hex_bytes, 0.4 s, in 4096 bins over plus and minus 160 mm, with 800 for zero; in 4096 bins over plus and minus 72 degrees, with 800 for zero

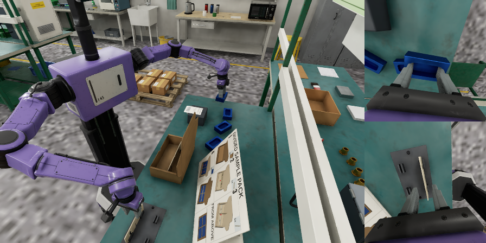R -190 719 341, 0 100 1, -95 0 31, 35. L 278 700 1155, 11 99 -5, 42 0 91, 59. Base. Camera 820, 0 63 77, 100 0 0

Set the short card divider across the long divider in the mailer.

8477FA80C800800800A08800800800800800800440800800800
